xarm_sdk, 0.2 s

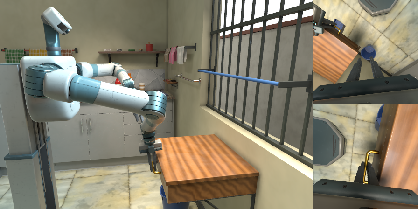R 521 2 739, 10 0 -99, 99 1 10, 12. L 471 290 952, 28 0 -96, -68 70 -19, 34. Base. Camera 378 -1049 1372, 15 96 -23, 99 -16 -1
right.set_servo_cartesian([520.8, 1.7, 738.6, 174.1, 0.3, 90.7])
right.set_gripper_position(78)
left.set_servo_cartesian([470.9, 290.3, 952.1, -168.6, 11.3, -133.6])
left.set_gripper_position(223)
base.move(0.0, 0.0, 0.0)

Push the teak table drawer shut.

right.set_servo_cartesian([521.5, 1.5, 737.7, 173.9, 0.4, 90.7])
right.set_gripper_position(1)
left.set_servo_cartesian([472.1, 290.3, 951.3, -168.7, 11.2, -133.6])
base.move(-0.1, 0.0, 0.0)
